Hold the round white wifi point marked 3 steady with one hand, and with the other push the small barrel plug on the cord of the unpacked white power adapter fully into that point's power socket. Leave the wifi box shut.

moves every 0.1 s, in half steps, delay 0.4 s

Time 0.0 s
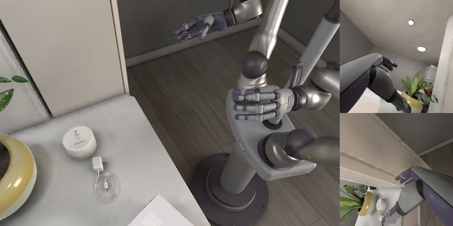C553 R522646452433516428438542566105t516488636i528615637m506616638r482616634 L548626357403518514522557579106t517512636i528385637m505384638r482384634

hold
Rm500498500
Rm500480500r501490502
Rm500458495r504459498
Rm500437476r506431479
Rm500442461r505433459
Rr503460465
Rr501484475
Rr500495488
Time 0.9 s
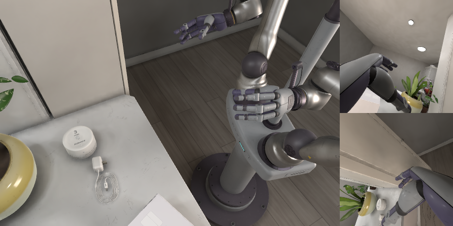C553 R522646451433516428438542566095t516488636i528615637m506584636r485588635 L548626357403518514522557579106t517512636i528385637m506384638r482384634

Rr500497492
Lt500502500i500497499m500499500
Lt500509497i501489495m500493497r500497499
Lt499518491i502479487m500488492r499492495
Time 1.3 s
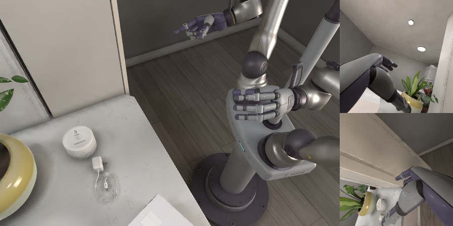C553 R522646451433516428438542566071t517488636i528615637m506537599r489533594 L548626357403518514522557579106t517512636i528385637m506384638r482384634

Lt501523484i503477481m500479485r498482488
Lt501520484i502482482m500480484r497476482
Lt502511489m500488489r498483486
Lt498504495m500492492r499492492
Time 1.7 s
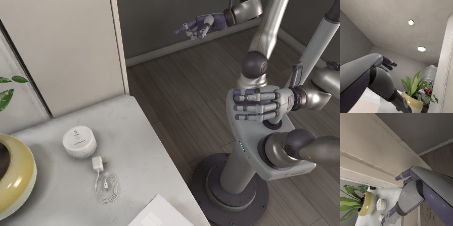C553 R522646451433516428438542566071t517488636i528615637m506536599r489531588 L548626357403518514522557579106t516517634i529378634m506380636r482382633

Lt499502498m500495495r499495494
Ri500499500 Lt499498501i500500501m500498499r500498498
R492508487502496501500t500506501i499494501 L490500497501500498500t500493506i499506506m500508507r501508507
R476518463507488504500t500511501i499488501 L475500494504502493500t500490509i499512511m500512511r501512511
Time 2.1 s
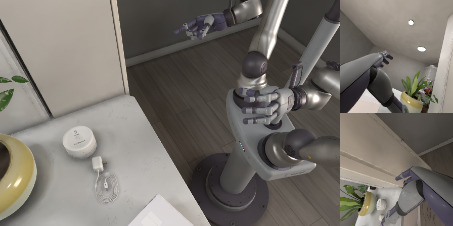C553 R522646451433516428438542566071t517488636i528615637m506536599r489531588 L548626357403518514522557579106t518540617i532356615m506359619r480359616

R460528446513482506500t500512501i499486501 L459500489505504491500t500488509i498513511m500512510r501512510
R450538432515476507500t500512500i499489500 L450500486505506489500t500489507i499512510m500510508r501507506
R443542428517472507500t500510499i499490496 L445504481505506489500t501494504i500502500m500501499
R441542427518470508500t500510492i499490489 L441508473505506489500t500487506i500508502m500504500r500503503
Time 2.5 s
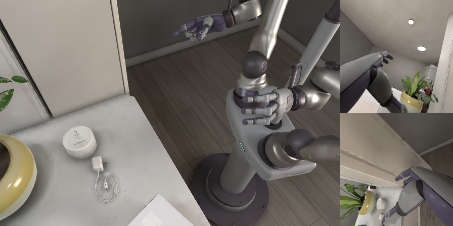C553 R520647449434516426437541565066t517491637i528611638m505536599r489531588 L547626357403519514522557579106t516536620i531359618m506360621r480361617

R439542428518470508500t500511484i499488480 L439512468505508489500t500503498i500503502m500502502
R438540430517470505500t500512481i499488480 L437516466505510489500t500504497i500500502m500502503r500502501
R437538432517468505500t500511486i499489487 L438520464505510489500t500506497i500498501m500501502
R437536432517468505500t500510491i499490494 L439524462505512489500t500498501
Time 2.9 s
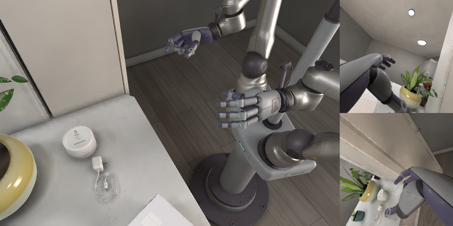C553 R510655434449522417423530556042t517507636i526595636m506536599r489531588 L536627354405525519530551580106t517524629i530371627m506370628r481370625

R438536430518468503500t500510495i499491498 L437526459508514488500t500484506i499511504m500506502
R438534430518470503500t500511497 L439528460508514488500t500500501i500501501m500500501
R439532428518470503500t500504499i500495500 L439528460508514488500t500504499m500499500
R444532426518470503500t500502499i500495500 L439528460507516485500
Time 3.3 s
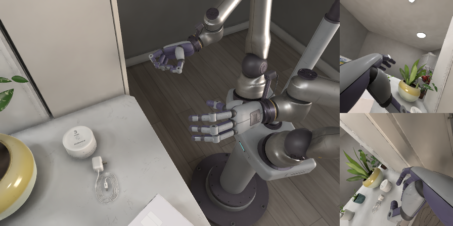C553 R497664418468532411410520539019t517522617i526579615m506536599r489531588 L523630347409532527540546580106t517525628i530372630m505372630r481373627

R447530427518472503500 L441526461507516485500
R449528429520474504500t500502500 L445524462508514488500
R453526429522476505500t500503500 L447520462506514487500
R454528421524478503500t501502499i500496498m500499498r500500499 L443520461507514485500
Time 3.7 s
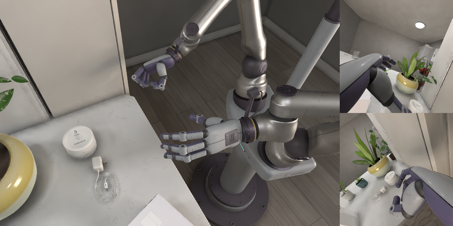C553 R485673402489544411403514518005t517532613i525571614m506536599r489531588 L510636339417539539553537576106t517523630i530374631m505373631r481373627

R453532416526480504500t500501500i500500501m500500499r500501500 L444518459507514485500
R450534413527482508500i500501501r500500501 L440518456505514485500
R452534412528484511500m500500501r500500501 L440516456505514485500
R451536407532488512500m500500501 L440516456505512485500
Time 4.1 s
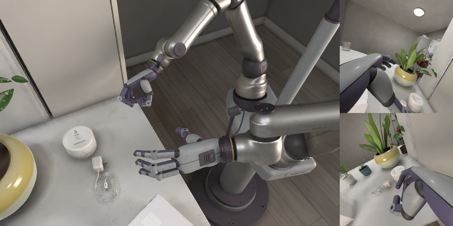C553 R475680386507557418401510499001t517534613i525567614m506536599r489531588 L498641331427545551566527570106t517524629i530374631m506373631r481373627

R455534410531492514500 L447514461505510485500
R456536413530496518500 L452516466503510484500
R460536420529500520500 L460514473502508488500
R464536426528502519500 L465512479503506490500
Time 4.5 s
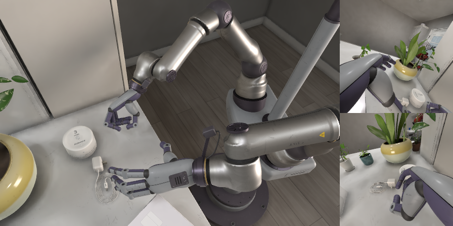C553 R465689368514574434401507487001t517535613i525568614m505536598r489531589 L485645322439551561576515563106t517524629i530374631m506373631r481373627

R470534440523502520500 L472510483503504490500
R476530457520504517500 L479510487502502492500
R482528465515504513500 L486508491501502496500
R487524475511504512500 L493504496
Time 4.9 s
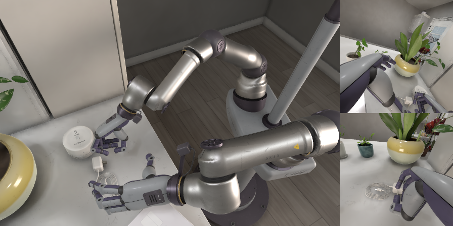C553 R456698350506589454401499485001t517535613i525568614m505536599r489531589 L476648315450556566582505558106t517524629i530374631m506373631r481373627

R492516487508502509500
hold
hold
hold
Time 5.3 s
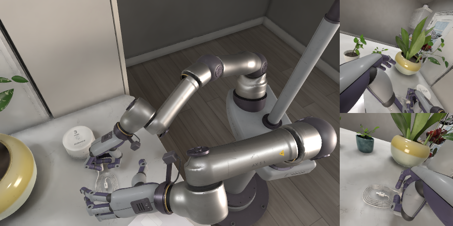C553 R451705342495594467401490486001t517535613i525568614m506536599r489531589 L472650313454558568583500556106t517524629i530374631m506373631r481373627

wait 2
R501502490
R505502478499500502500
R509502471497502501500
R508500469497502503500
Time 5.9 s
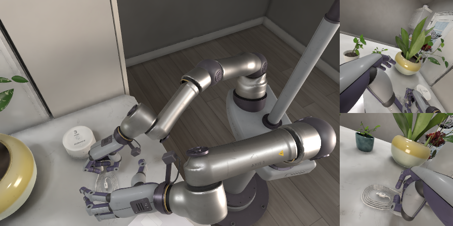C553 R450706341492595470402488487001t517535613i525568614m506536599r489531589 L472650313454557568583500556106t517524629i530374631m506373631r481373627

R508504467
R508504467499500504500
R506516475
R500528485
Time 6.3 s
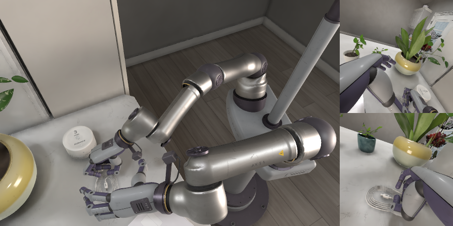C553 R451706337491595469402487487001t517535613i525568614m505536599r489531589 L472650313454557568583501556106t517524629i530374631m506373631r481373627

R495530494
R495520503
R496514507501502498500
R496508511501500496500
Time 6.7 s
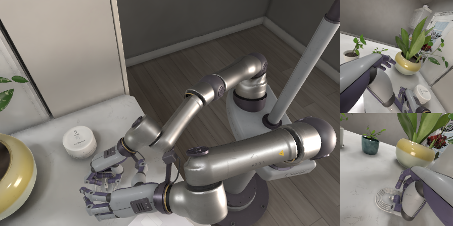C553 R453708330489594468402485488001t517535613i525568614m506536599r489531589 L472650313454557568583501556106t517524629i530374631m505373631r481373627

R496508513501500496500
R496504511501500496500
R498506508501500496500r500500499
R498510506
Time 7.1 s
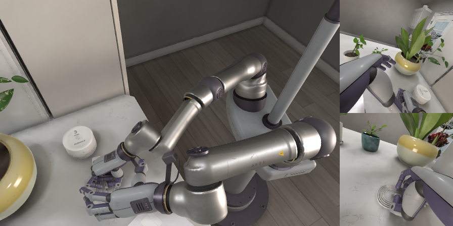C553 R452713330489594468402485488001t517535613i525568614m506536599r489531589 L472650313454557568583501556106t517524629i530374631m506373631r481373627

R499512502501500498500
R500514500
R500516500
R500518500
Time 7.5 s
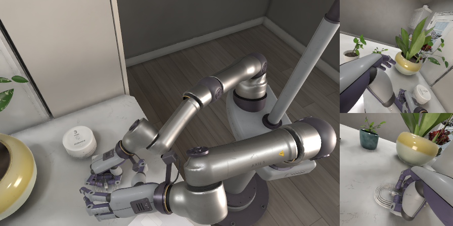C553 R451714333492595469401488488001t517535613i525568614m505536599r489531589 L472650313454557568583500556106t517524629i530374631m506373631r481373627

hold
hold
Rt500502501i500497500
Rt500505501i500495500
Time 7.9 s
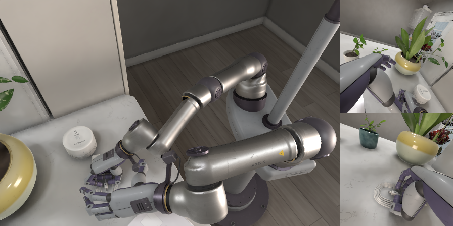C553 R451715333492595470402488488001t517535613i525568614m506536599r489531588 L472650313454557568583501556106t517524629i530374631m506373631r481373627

Rt500504500i500495500
Rt499504500i499495500
Ri499495500
Rt499501500i499495500
Rt500500498i500498498m500500499
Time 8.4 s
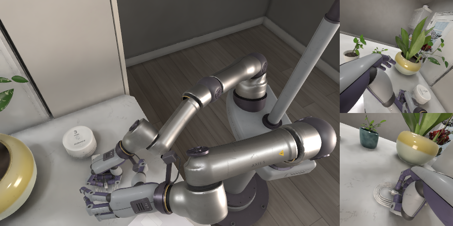C553 R451715333492595470402487488000t518536613i524565614m506536599r489531588 L472650313454557568583501556106t517524629i530374631m506373631r481373627

R500518500t501503497i500496497m500499496r500499496
Ri500496497m500498495r500498495
Rt500504499m500498495r500499495
Rm500498495r500499495
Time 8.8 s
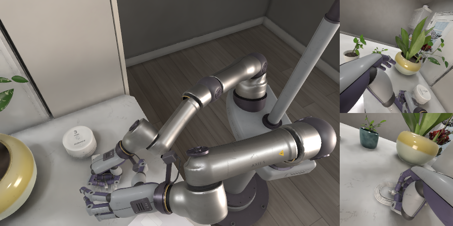C553 R451715333492595470402487488000t517538614i524560615m505536599r489531588 L472650313454557568583501556106t517524629i530374631m505373631r481373627

Rt500504498i500495498m500498495r500499495
R500520500m500498495r500499495
Rt500505497i499494497m500499495r500499495
Rm500499495r500499495
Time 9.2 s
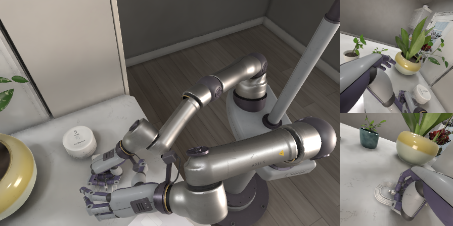C553 R451715333492595470402487487000t518539613i524560614m506534593r489530584 L472650313454557568583501556106t517524629i530374631m506373631r481373627

Rm500499495r500499495
Rm500499495r500499495
hold
Rm500500497r500499496
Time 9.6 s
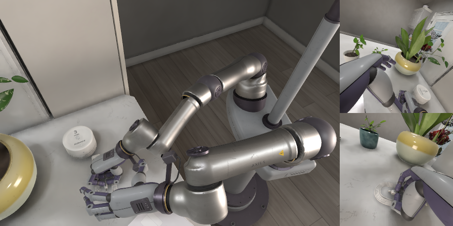C553 R451715333492595470402487488000t517540613i524560614m505532587r489530579 L472650313454557568583501556106t517524629i530374631m506373631r481373627

hold
Rm500501498r500499496
hold
hold
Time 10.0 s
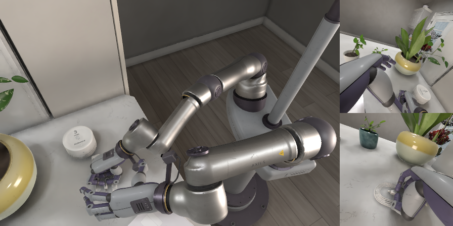C553 R451715333492595469402487488000t517540614i524560613m505531581r489529574 L472650313454557568583501556106t517524629i530374631m506373631r481373627

hold
hold
hold
hold
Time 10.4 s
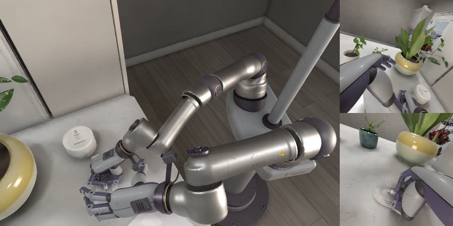C553 R451715333492595469402487488000t517540614i524560613m506532579r489528571 L472650313454557568583501556106t517524629i530374631m506373631r481373627

hold
hold
hold
hold
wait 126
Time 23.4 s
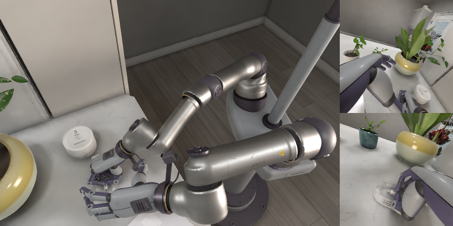C553 R451715333492595469402487488000t517540614i524560613m505532579r489528571 L472650313454557568583501556106t517524629i530374631m506373631r481373627

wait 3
R500512500
R502506501
R506504500501500496500
R512502502502500494500
R518504503502500492500
R520506504503502490500
R522506505505502491500
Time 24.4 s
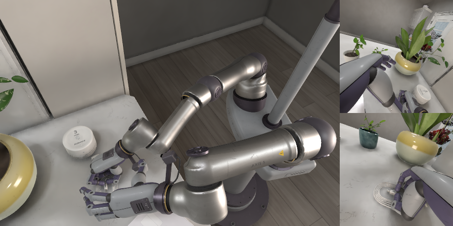C553 R451715333492595470401488488000t517540614i524560614m505532579r489528570 L472650313454557568583500556106t517524629i530374631m505373631r481373627

R522506505504500493500
R520508504504500493500
R515508505502500492500
R510508501502500494500
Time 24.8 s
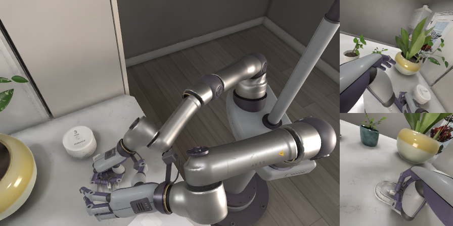C553 R454714334497596472401493488000t517540613i524560614m505532579r489528570 L472650313454557568583500556106t517524629i530374631m505373631r481373627

R508508502
hold
hold
hold
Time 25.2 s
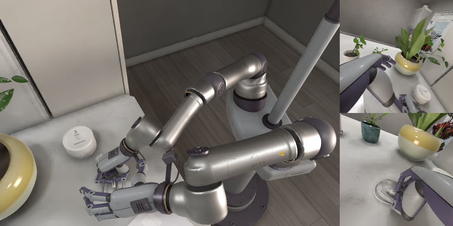C553 R458714335501597474401498488000t517540614i524560614m505532579r489528570 L472650313454557568583500556106t517524629i530374631m506373631r481373627

R501504498500504500500i500495497m500500501r500500502
R499500497500506500500t500501498i500500499m500501509r500501508
R499500497500504500500t500497501i500505500m500504512r500502515
Rt500496500i501506500m500504516r500503515
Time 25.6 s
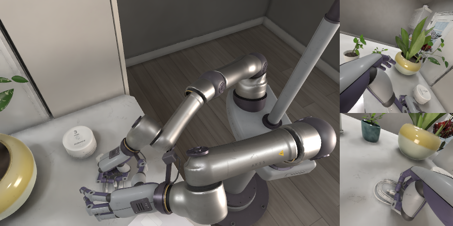C553 R459714336502597474401499488000t517540614i524560614m505532579r489528570 L472650313454557568583500556106t517524629i530374631m505373631r481373627

R501502496m500503512r500503512
R502504494r500502507
R502506494r500502505
R501508498
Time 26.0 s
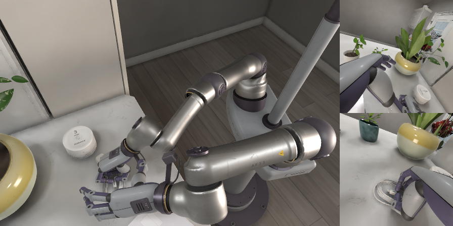C553 R459714335501597474400499491000t517540613i524561614m506533587r489528578 L472650313454557568583500556106t517524629i530374631m505373631r481373627

R501510498
R500512500r500501500
Rr500500499
hold
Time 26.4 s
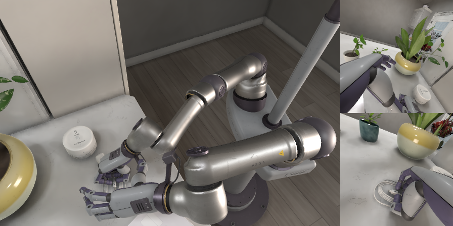C553 R459715335501597474400498491000t517536613i524566614m505536598r489531590 L472650313454557568583500556106t517524629i530374631m505373631r481373627

Rr500499499
hold
Rt500503500i500497500r500499499
Rt500505500i500495500
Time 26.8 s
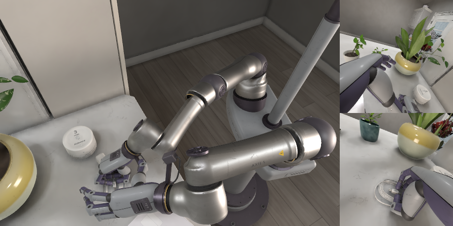C553 R459716334500597475400498491000t517536613i524566614m505536599r489532590 L472650313454557568583500556106t517524629i530374631m506373631r481373627

hold
Ri500495500
Rt500500499i500498499m500500499r500499498
Rt500502498i500496497m500499496r500499495
Rt500505497i499494496m500498495r500498495
Rm500498495r500499495
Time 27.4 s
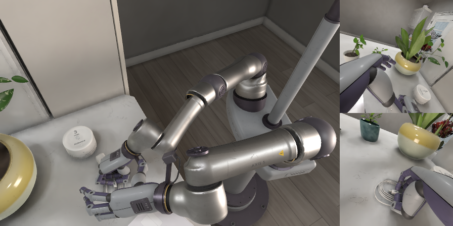C553 R459716334500597475400498490000t517539613i524563615m506536599r489531589 L472650313454557568583501556106t517524629i530374631m505373631r481373627

Rm500498495r500499495
Rm500498495r500499495
Rm500498495r500499495
Rm500499495r500499495
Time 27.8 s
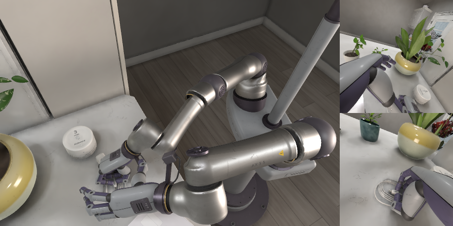C553 R459716334500597475400498491000t517539613i524561614m505535595r489530585 L472650313454557568583500556106t517524629i530374631m505373631r481373627

Rt501505497m500499495r500499495
Rm500499495r500499495
Rm500499495r500500495
Rm500500495r500500495
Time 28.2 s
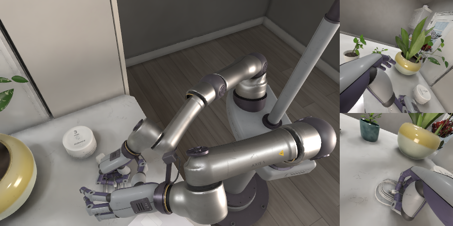C553 R459716334501597474400498491000t517539613i524561614m506533589r489529580 L472650313454557568583501556106t517524629i530374631m505373631r481373627

hold
hold
R500500500t500506497i499494497
R500492500t500509495i499492495
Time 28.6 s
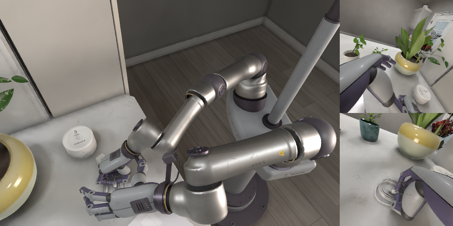C553 R459716334501597474400498491000t518539613i524561614m506532583r489528573 L472650313454557568583501556106t517524629i530374631m505373631r481373627

R501484498499500502500t501509495
R502474501t501507496i500494496m500500499
R505464506499500504500t501504497i500496498
R507454513
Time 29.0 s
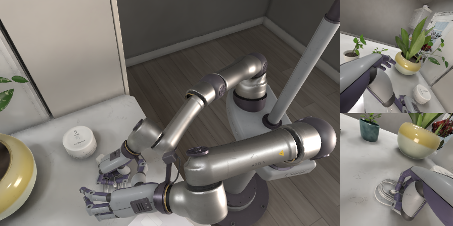C553 R459715335501597474400499491000t518539613i524561614m505532579r489528571 L472650313454557568583500556106t517524629i530374631m505373631r481373627

R505448531499502504500
R500450552499504504500 L497502501
R496466574501506504500 L490508512
R492484586501506504500 L481518519501500498500
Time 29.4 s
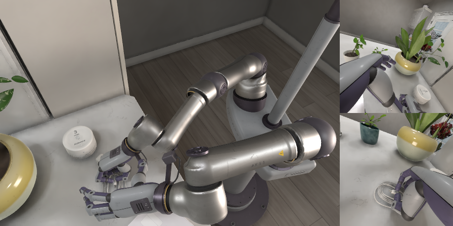C553 R460710335499597474400497491000t517539614i524560614m505532579r489528571 L472650313454557568583500556106t517524629i530374631m506373631r481373627

R488496591499506502500 L475524528
R487502590500506500500 L470528530
R482504593502508501500 L465534537500502500500
R478506590502508501500 L465536539
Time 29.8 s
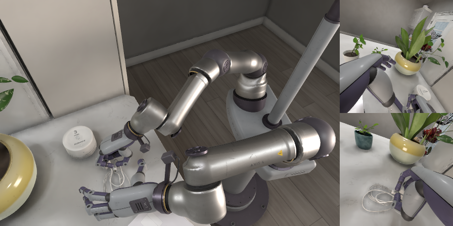C553 R460701345496596474400494494000t517539614i524561614m506532579r489528571 L471651314454557568583500556106t517524629i530374631m506373631r481373627

R473508588501506503500 L462538541501500498500
R469508587501506503500 L462538541
R466510582500506500500 L464538541
R458512579500506500500 L465538544
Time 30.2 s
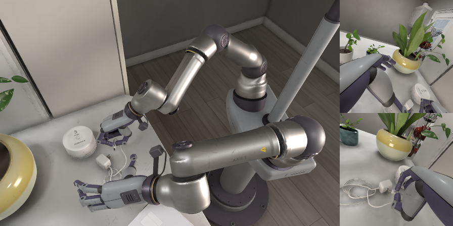C553 R457700365493596474400492499000t517539614i524561614m505532579r489528571 L465657320455558568583500555106t517524629i530374631m505373631r481373627

R445514569 L464538541
R433516553501504503500 L464538541
R430518530 L466538542
R431514514t500505497i499495497 L465538544
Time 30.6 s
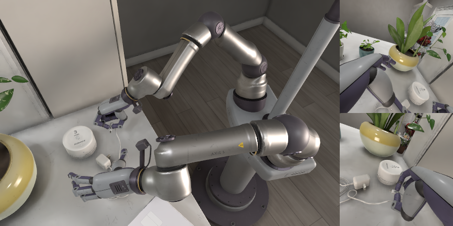C553 R450702384490596475400491503000t517539613i524561614m506532579r489528571 L456665329456558569583499555106t517524629i530374631m505373631r481373627

R441510500500502500500 L466538542
R454508494 L467538540
R469506492t501507496i500493496 L469538540
R479502493t501504497i500496497 L471536539
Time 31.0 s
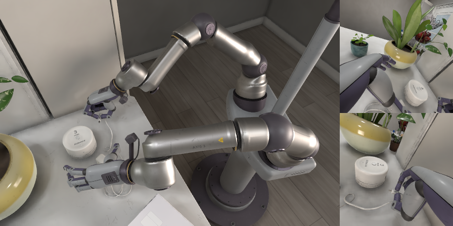C553 R436705396489596475401490506000t517539613i524561614m505532579r489528571 L448674338456558569583499555106t517524629i530374631m506373631r481373627

L474532536499500502500
R497500497 L475530532
L479526527
L482524526
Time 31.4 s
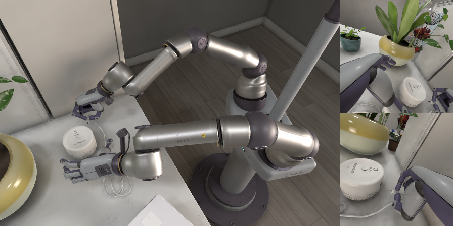C553 R426707395489596475401490507000t517539614i524561614m506532579r489528571 L441682347456558569583498555106t517524629i530374631m506373631r481373627

L485518521499498502500
L486518519
L490514513
L493512510
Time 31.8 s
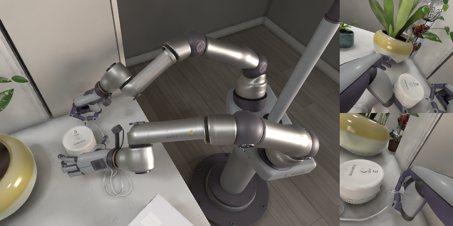C553 R424708395488596476401490507000t517540613i524561614m505532579r489528571 L435689355455558569583499555106t517524629i530374631m506373631r481373627

L496504505
hold
hold
L493504510t500497502i500504503m500502502r500502502
